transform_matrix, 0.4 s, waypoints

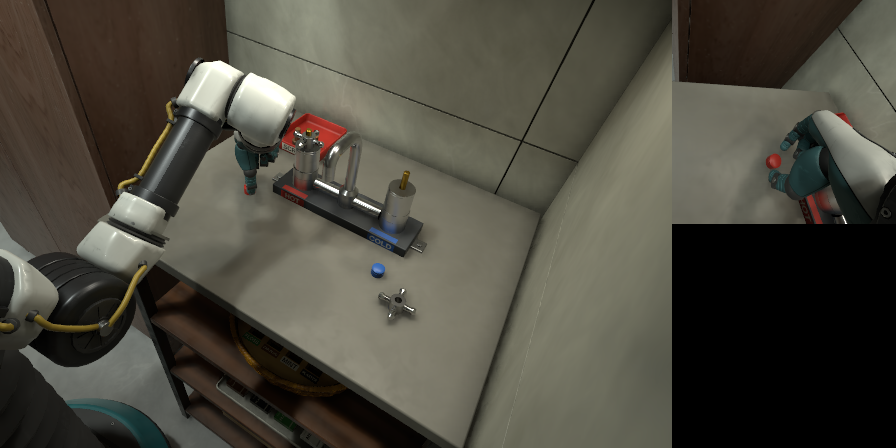R 546 -202 31, 0 0 -100, 77 63 0, 18, tips 15 24 124, 15 70 125, 7 43 75, -10 40 66, -21 39 60. Base. Camera 73 -540 500, 68 23 -70, 43 -90 11
matrix: -0.635 0.773 0.001 0.546 0.773 0.635 0.001 -0.202 0.000 0.001 -1.000 0.031; gripper: 0.018; thumb: 0.015 0.024 0.124; index: 0.015 0.070 0.125; middle: 0.007 0.043 0.075; ring: -0.010 0.040 0.066; little: -0.021 0.039 0.060
base: 0.000 0.000 0.000

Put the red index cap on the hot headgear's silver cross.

matrix: -0.635 0.772 0.001 0.547 0.772 0.635 0.001 -0.200 0.000 0.001 -1.000 0.015; gripper: 0.009; thumb: 0.015 0.030 0.124; index: 0.015 0.063 0.125; middle: 0.006 0.043 0.075; little: -0.021 0.039 0.058
